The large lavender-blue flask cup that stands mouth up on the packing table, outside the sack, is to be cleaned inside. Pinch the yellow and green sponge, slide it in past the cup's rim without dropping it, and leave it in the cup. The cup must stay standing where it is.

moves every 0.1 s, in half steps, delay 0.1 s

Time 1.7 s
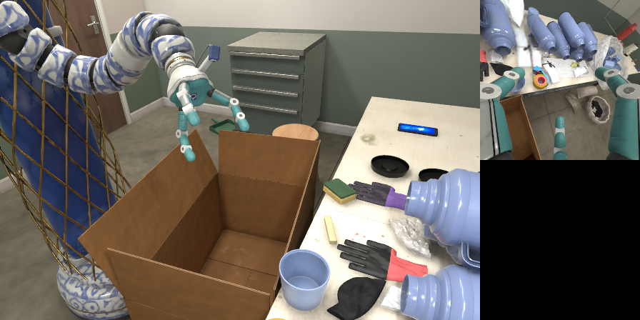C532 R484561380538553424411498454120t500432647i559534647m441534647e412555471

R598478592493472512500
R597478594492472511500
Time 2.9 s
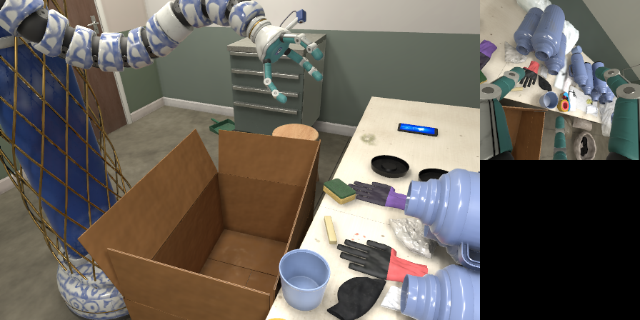C532 R536552426560554441445474420120t500432646i559534647m441534647e435538484

R598488592494470511500
R598486592494470511500
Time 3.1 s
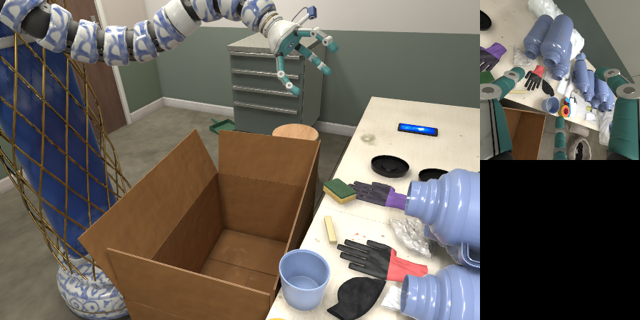C532 R544551434563555445453470417120t500432646i559534647m441534647e440534485

R597490591494470511500
R598488592494472511500
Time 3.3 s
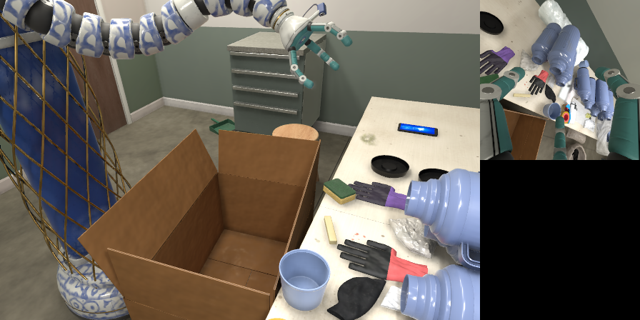C532 R551550440564556448459468415121t500432646i559534647m441534647e442532485

R598490589494472511500
R590490583496474509500e569432495
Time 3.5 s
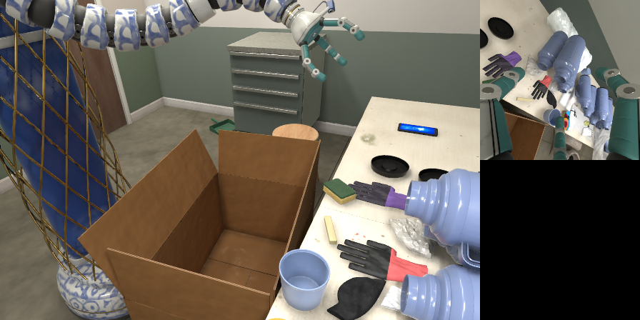C532 R559550448567557452467465412121t500432646i559534647m441534647e448526485

R577496571496476509500e561438496
R558496556498480506500
